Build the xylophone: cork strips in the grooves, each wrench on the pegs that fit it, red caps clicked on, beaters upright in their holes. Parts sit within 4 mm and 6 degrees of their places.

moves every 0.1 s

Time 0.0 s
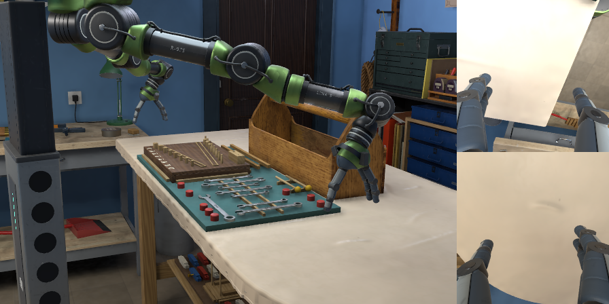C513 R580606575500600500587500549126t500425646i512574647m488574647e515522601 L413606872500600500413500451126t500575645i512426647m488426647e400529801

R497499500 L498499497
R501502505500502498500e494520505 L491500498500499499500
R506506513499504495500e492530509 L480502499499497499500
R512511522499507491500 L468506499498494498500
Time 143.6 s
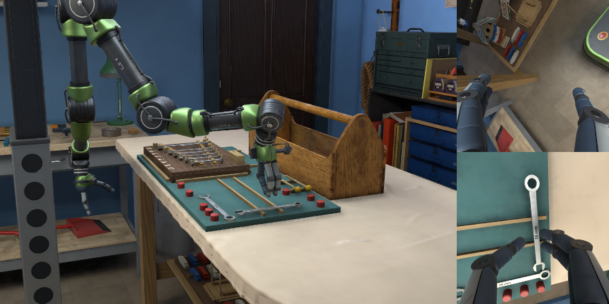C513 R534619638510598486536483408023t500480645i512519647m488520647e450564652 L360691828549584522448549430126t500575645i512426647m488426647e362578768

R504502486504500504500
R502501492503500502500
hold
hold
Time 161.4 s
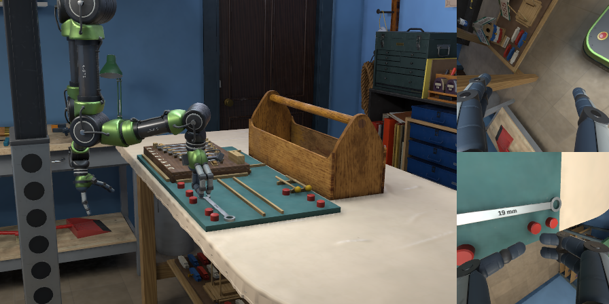C513 R485623636519587454532450419020t500481629i512518630m488518630e397577665 L360691828549584522448549430126t500575645i512426647m488426647e362578768

R505498502
R512504505
R518513508
R518521509
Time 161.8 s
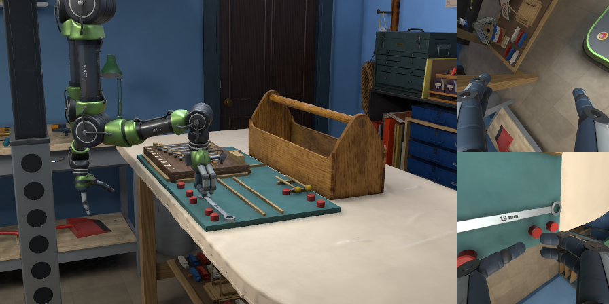C513 R488624638519587454532450419020t500481629i512518630m488518630e399577665 L360691828549584522448549430126t500575645i512426647m488426647e362578768

R514524507
R507522504
R503517501
R501512500
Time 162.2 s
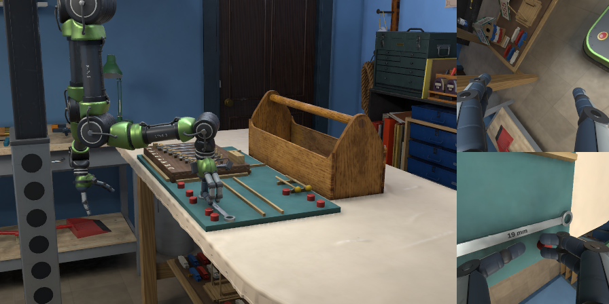C513 R492631640518587454532450419020t500481629i512518630m488518630e402578664 L360691828549584522448549430126t500575645i512426647m488426647e362578768

R500508500
R503505501
R506502503
R510501504
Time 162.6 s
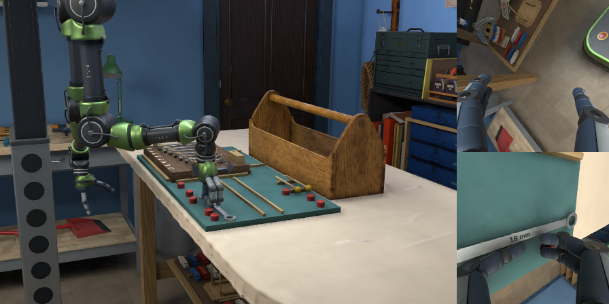C513 R492633640519587454532450419019t500481629i512518630m488518630e403578664 L360691828549584522448549430126t500575645i512426647m488426647e362578768

R512500504
R513500505t500499501
R512500505
R511498504
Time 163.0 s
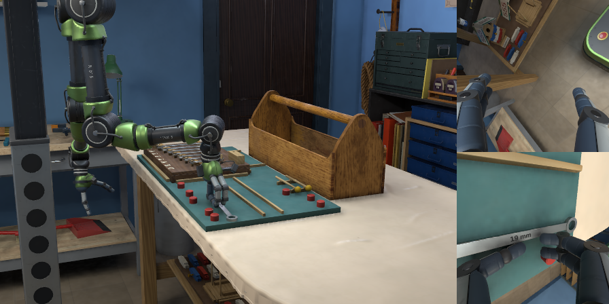C513 R496633642519587454532450419019t500482629i512518630m488518630e406577664 L360691828549584522448549430126t500575645i512426647m488426647e362578768

R508495503
R505491501
R503488501t500499501
R501486500501504500500
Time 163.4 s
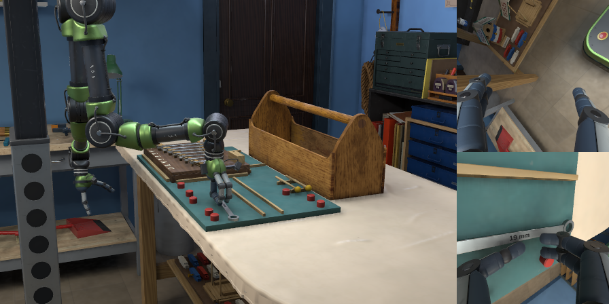C513 R499631642519587454532450419020t500481630i512518630m488518630e408577663 L360691828549584522448549430126t500575645i512426647m488426647e362578768

R500486501503509501500t500500499
R500488501505515502500t500501499
R501491501506520502500
R501494501508523502500
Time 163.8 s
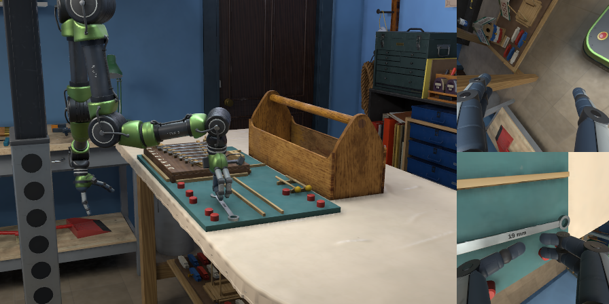C513 R499627643512589455522454414020t500481629i512518630m488518630e411577663 L360691828549584522448549430126t500575645i512426647m488426647e362578768

R501495501508525501500
R501496501509526501500
R501496501509526500500
R501496501509526499500
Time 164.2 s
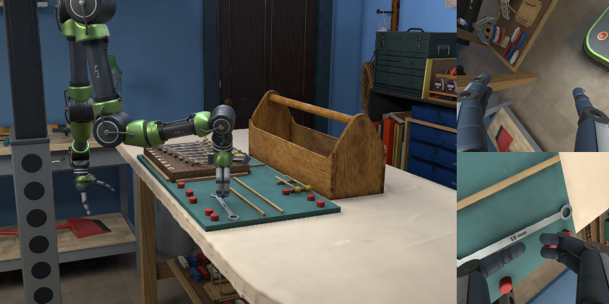C513 R499626643500592461501461408020t500481629i512518630m488518630e415577662 L360691828549584522448549430126t500575645i512426647m488426647e362578768

R500497501508525498500
R500497501508525498500
R500497501508525497500
R501497501508526497500
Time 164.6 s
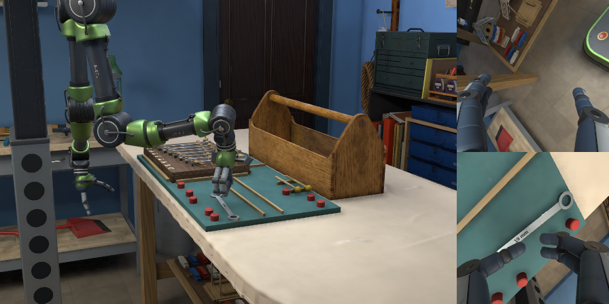C513 R500625644491596472471471409020t500481629i512518630m488518630e415577661 L360691828549584522448549430126t500575645i512426647m488426647e362578768

R500497501508526496500
R500497501508526496500
R499498502507525495500
R499498501507525495500
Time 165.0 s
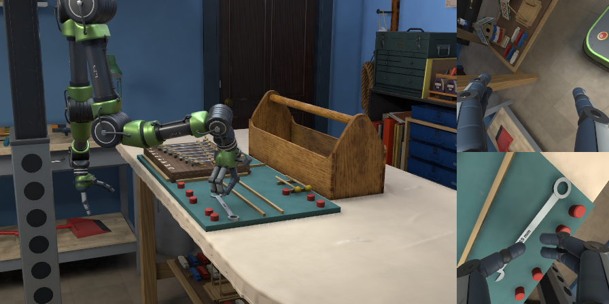C513 R500625645489598482448479417020t500481629i512518630m488518630e413577661 L360691828549584522448549430126t500575645i512426647m488426647e362578768

R499498502506525494500
R500497501506525494500
R499498501506525493500
R500498501505525493500
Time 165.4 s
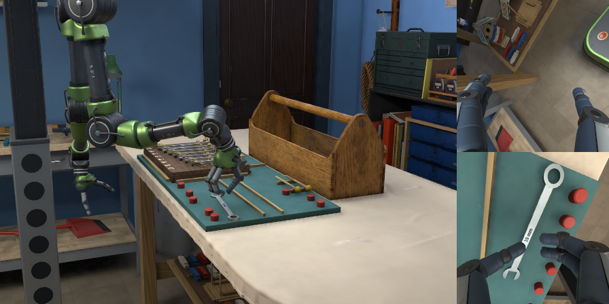C513 R500624646492599493424489436020t500481629i512518630m488518630e409577662 L360691828549584522448549430126t500575645i512426647m488426647e362578768

R499499502505525493500
R499499502504522494500
R499499501503518494500
R499500501502512496500
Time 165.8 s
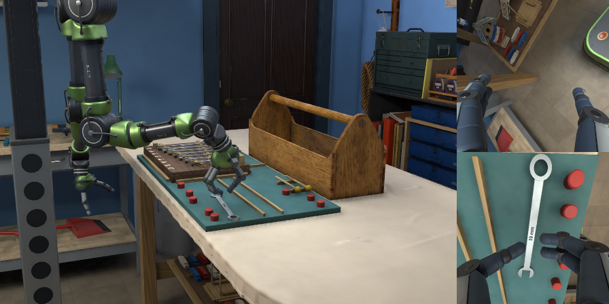C513 R500624646498600499410497456020t500481629i512518630m488518630e404578664 L360691828549584522448549430126t500575645i512426647m488426647e362578768

R499500500501508497500t500497500i500503500m500503500
hold
hold
hold
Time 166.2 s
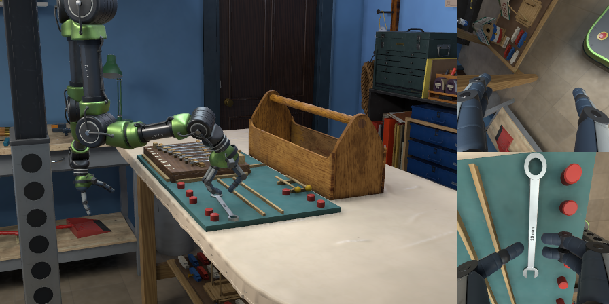C513 R500624647500600500407500463024t500479629i512520630m488520631e402578664 L360691828549584522448549430126t500575645i512426647m488426647e362578768

hold
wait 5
R500508500500503500500
R500516500500506500500
R500523500500508500500
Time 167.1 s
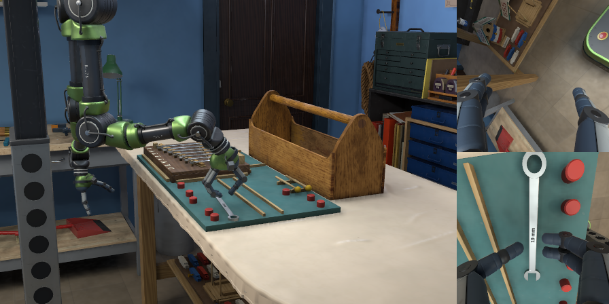C513 R500627647500600500406500466026t500478629i512521630m488521631e401578664 L360691828549584522448549430126t500575645i512426647m488426647e362578768

R500523500500509500500
R499520500500508500500
R499516500500506500500
R499511499499504500500
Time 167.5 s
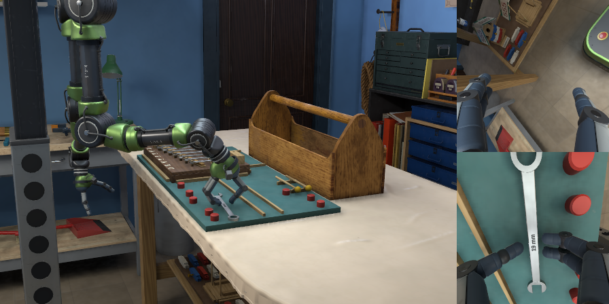C513 R501633647500600500403500474026t500478629i512521630m488521631e400578665 L360691828549584522448549430126t500575645i512426647m488426647e362578768

R499507499
R499504500
R499502500500501499500
hold
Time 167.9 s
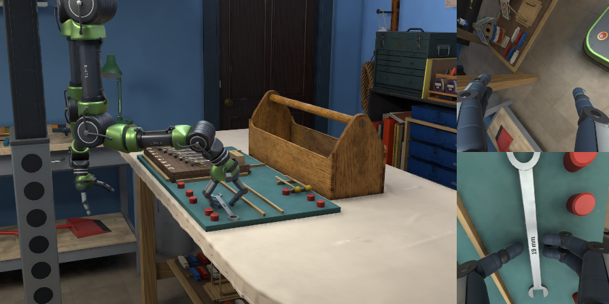C513 R501635647500600499403500475026t500478629i512521630m488521631e400578665 L360691828549584522448549430126t500575645i512426647m488426647e362578768

Rt500504500i500496500m500496500
R499499499500500500500t500505500i500495500m500495500
Rt500505500m500495500
Rt500505500i500495500m500495500
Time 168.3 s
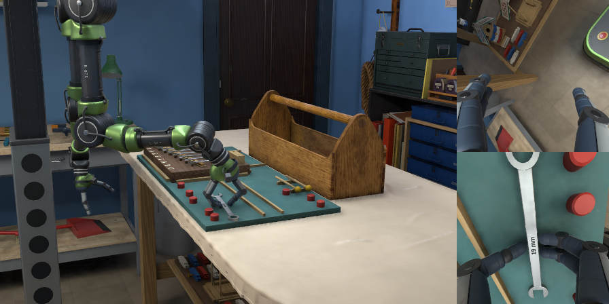C513 R500635647500600499403500476016t500483629i512516630m488516631e400578665 L360691828549584522448549430126t500575645i512426647m488426647e362578768

Rt500505500i500495500m500495500
Rt500505500i500495500m500495500
Rt500505500i500495500m500499500
Rt500501499i500499499m500499499
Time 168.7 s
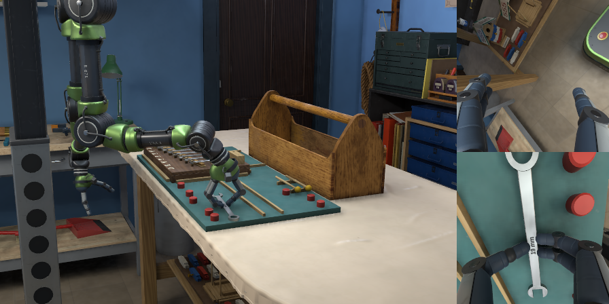C513 R501634647500600499403500476008t500488630i512512631m488513631e400578665 L360691828549584522448549430126t500575645i512426647m488426647e362578768

Rt500502498i500498498m500497498
Rm500498499
R500500500t500503499i500497499m500496499
Rt500503499i500497499
R500499500t500504499i500496499
Rt500505498i500496498m500496498
Rm500495498
R499498499t500506497i500495497m500494497
hold
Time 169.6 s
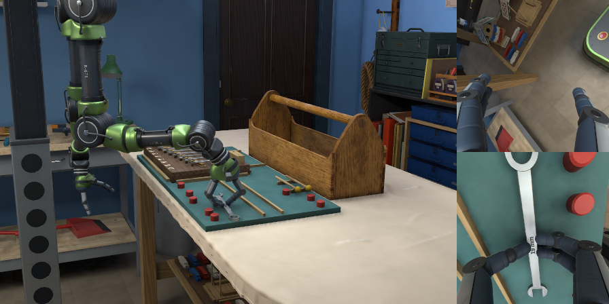C513 R501634647500600499403500476006t500489629i512512631m488512631e400578665 L360691828549584522448549430126t500575645i512426647m488426647e362578768

R499496499t500507496i500494497
R499495500
R499492500t500508495i500493497m500493497
R499491500
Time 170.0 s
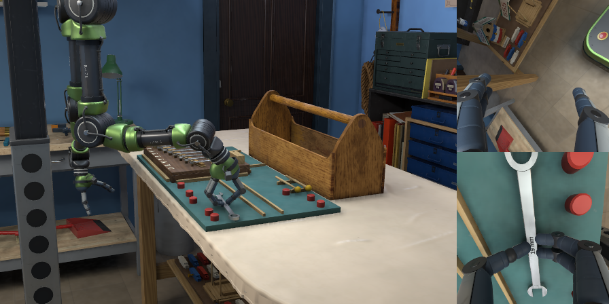C513 R501633647500600499403500476006t500489629i512512630m488512631e400578665 L360691828549584522448549430126t500575645i512426647m488426647e362578768

R499491500
R500493500
R500494500
hold
